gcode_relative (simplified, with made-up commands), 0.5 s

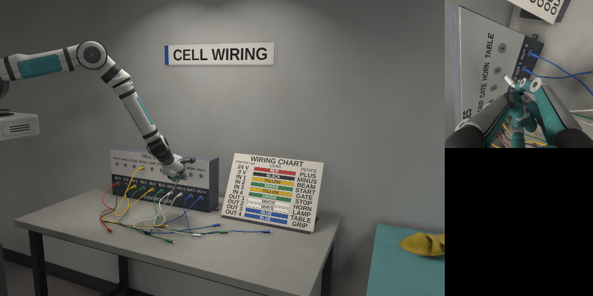R 623 -412 181, 71 0 -71, -57 59 -57, 16, tips 0 28 98, 6 -6 142, -7 -11 122, -5 3 142, -26 -8 109. Base. Camera -724 -1244 643, 89 42 -20, 43 -90 1

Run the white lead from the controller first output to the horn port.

G91 G1 X5.9 Y-0.6 Z-3.4 A0.1 B0.2 C-0.2 S15.5
